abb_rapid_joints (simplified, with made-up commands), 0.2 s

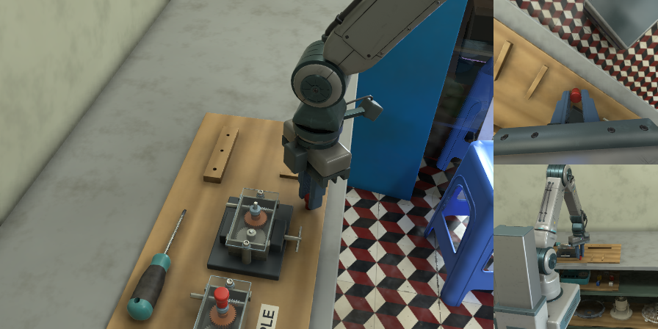R joints 8 31 5 114 -4 35 -48, 518 -31 856, 0 0 -100, -74 67 0, 17. Torso joints 491. Camera 414 541 1438, 26 -70 -67, -94 -34 -1
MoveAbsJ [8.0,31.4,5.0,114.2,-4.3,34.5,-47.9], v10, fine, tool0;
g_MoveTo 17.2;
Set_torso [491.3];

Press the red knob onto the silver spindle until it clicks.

MoveAbsJ [7.9,31.5,5.0,114.2,-4.4,34.5,-47.8], v10, fine, tool0;
g_MoveTo 0.4;
